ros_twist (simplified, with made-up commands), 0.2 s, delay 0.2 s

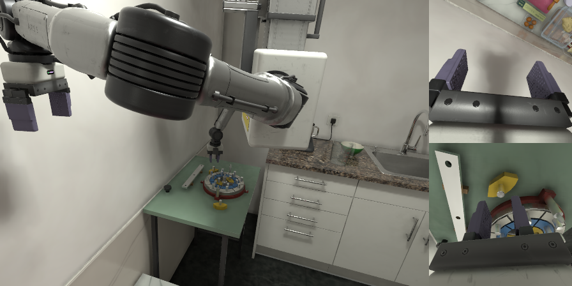R 191 -581 916, 0 0 -100, -99 -14 0, 34. L 525 358 1427, 0 0 -100, 0 100 0, 94. Base. Camera 183 814 1572, 1 -93 -36, -100 -3 6

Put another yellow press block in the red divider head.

right_twist: {linear: {x: -0.001, y: 0.001, z: -0.109}, angular: {x: 0.00, y: 0.00, z: 0.00}}
right_gripper: {position: 0.034}
left_twist: {linear: {x: 0.000, y: 0.000, z: 0.000}, angular: {x: 0.00, y: 0.00, z: 0.00}}
left_gripper: {position: 0.094}
cmd_vel: {linear: {x: 0.000, y: 0.000}, angular: {z: 0.00}}
